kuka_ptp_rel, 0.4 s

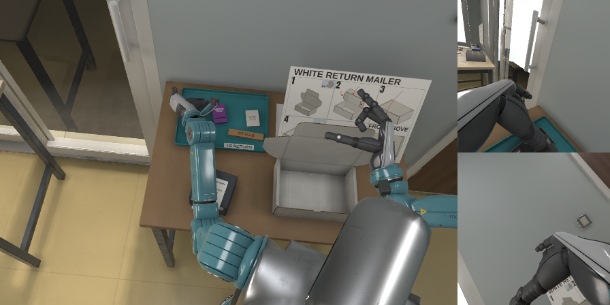R joints 148 7 -121 131 6 -71 -146, 419 126 1283, 27 96 -7, 93 -24 29, 72, tips 15 -12 123, 15 105 124, 6 44 75. L joints 18 12 30 100 -13 -56 83, 534 565 921, 80 6 -60, 4 -100 -4, 72, tips 15 12 123, 16 -106 124, 6 -44 75. Torso joints 308. Base. Camera -115 207 1997, 43 14 -89, 41 -91 6

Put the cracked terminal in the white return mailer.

R: PTP_REL {A1 -0.08, A2 -0.05, A3 -0.05, A4 -0.01, A5 -0.07, A6 -0.06, A7 0.03}
R: GRIP(71.5)
L: PTP_REL {A1 0.63, A2 -3.15, A3 -5.83, A4 1.21, A5 -16.50, A6 -10.28, A7 16.20}
L: GRIP(71.7)
